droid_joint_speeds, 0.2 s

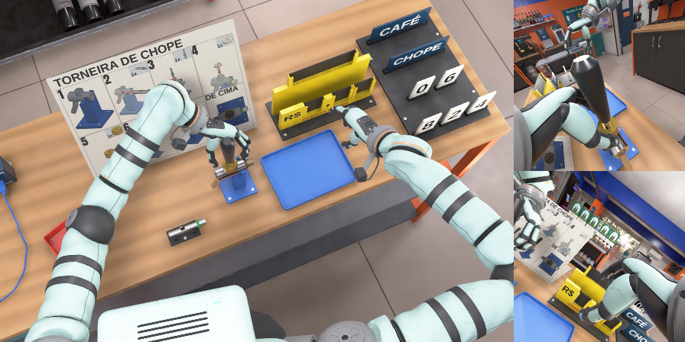R joints 53 89 -55 110 90 -25 29, 527 -289 1079, 26 32 -91, 88 32 36, 40, tips 13 3 104, 13 76 105, 6 36 63. L joints 66 11 -28 58 116 -108 11, 493 -52 1016, -46 -11 -88, -24 97 0, 52, tips 13 -7 104, 18 -72 106, 3 -71 105. Torso joints 304. Base. Camera 18 -85 2197, 35 -2 -94, -5 -100 0

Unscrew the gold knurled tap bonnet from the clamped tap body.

[0.00, 0.00, 0.00, 0.01, -0.01, 0.00, 0.02, 0.50, 0.000, 0.000, 0.000, 0.000, 0.000, 0.000, 0.000, 0.000, 0.000, 0.00, -0.10, -0.01, -0.25, 0.07, -0.10, -0.29, 0.44, 0.000, -0.011, 0.000, 0.000, 0.011, 0.000, 0.000, 0.007, 0.000, 0.000, 0.000, 0.000, 0.00]
